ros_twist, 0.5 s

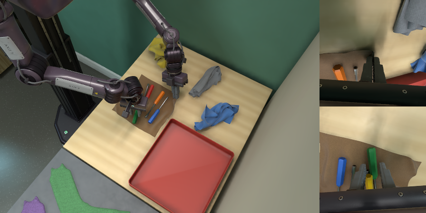R 419 -63 845, 0 0 -100, -94 -34 0, 26. L 520 122 823, 32 -31 -89, 94 -1 34, 2. Base. Camera 799 -510 1957, -24 42 -88, 85 53 2

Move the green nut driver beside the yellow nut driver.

right_twist: {linear: {x: 0.001, y: 0.001, z: -0.046}, angular: {x: 0.00, y: 0.01, z: 0.00}}
right_gripper: {position: 0.026}
left_twist: {linear: {x: 0.000, y: 0.000, z: 0.000}, angular: {x: 0.00, y: 0.00, z: 0.00}}
left_gripper: {position: 0.000}
cmd_vel: {linear: {x: 0.000, y: 0.000}, angular: {z: 0.000}}
